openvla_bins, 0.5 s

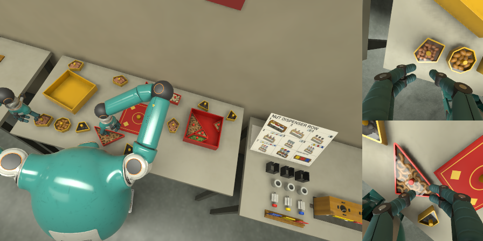R -387 57 1170, -12 43 89, 76 -54 37, 26, tips 0 -22 146, 12 21 147, -12 21 146. L -791 -8 1111, -14 42 90, 99 4 14, 26, tips 0 22 146, 12 -21 146, -12 -20 146. Base. Camera 1208, 14 -42 -89

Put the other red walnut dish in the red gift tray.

107 139 134 130 120 112 54 128 128 128 128 128 128 128 128 128 128 128 128 128 128 128 52 128 128 128 128 128 128 128 128 128 128 128 128
